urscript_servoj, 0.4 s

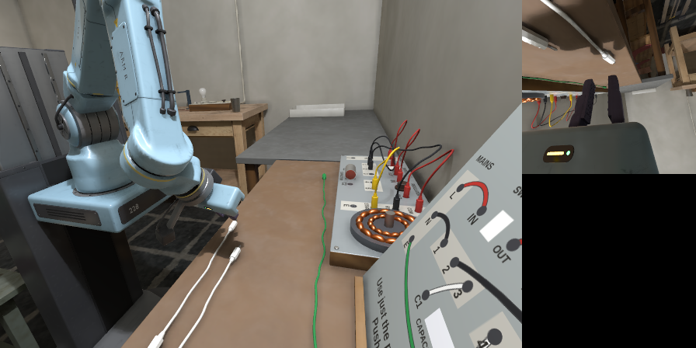R joints 18 42 -14 122 -100 -60 34, 461 -90 57, 15 58 -80, -97 23 -1, 21. Torso joints 515. Base. Camera 693 -494 304, -31 88 -35, 95 31 -7
servoj([0.3063, 0.7255, -0.2433, 2.1369, -1.7398, -1.0507, 0.5861])
rq_move(182)
set_torso([0.515])
set_base([0.000, 0.000, 0.0000])

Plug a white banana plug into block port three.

servoj([0.2631, 0.7602, -0.2433, 2.0865, -1.8437, -1.0948, 0.5643])
